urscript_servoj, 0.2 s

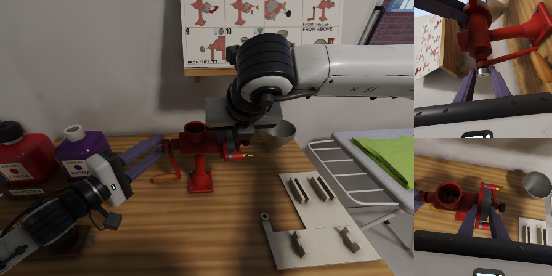R joints 108 33 -92 116 -108 87 -95, 512 -98 198, 57 -1 -82, -2 -100 0, 30. L joints 22 50 -41 121 5 -12 -44, 542 84 162, 76 -66 0, 0 0 -100, 37. Torso joints 354. Base. Head -6 38. Camera 156 -8 478, 79 -8 -61, -10 -100 0
servoj([1.8893, 0.5693, -1.6139, 2.0223, -1.8816, 1.5098, -1.6561]) # right
rq_move(195) # right
servoj([0.3823, 0.8728, -0.7182, 2.1070, 0.0898, -0.2106, -0.7654]) # left
rq_move(182) # left
set_torso([0.354])
set_base([0.000, 0.000, 0.0000])
set_head([-0.0989, 0.6602])

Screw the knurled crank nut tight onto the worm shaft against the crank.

servoj([1.8894, 0.5713, -1.6141, 2.0237, -1.8819, 1.5110, -1.6557]) # right
rq_move(254) # right
servoj([0.1955, 0.5956, -0.5813, 2.2096, -0.1685, -0.5339, -0.8230]) # left
set_base([0.000, 0.000, 0.0001])
set_head([-0.0988, 0.6617])
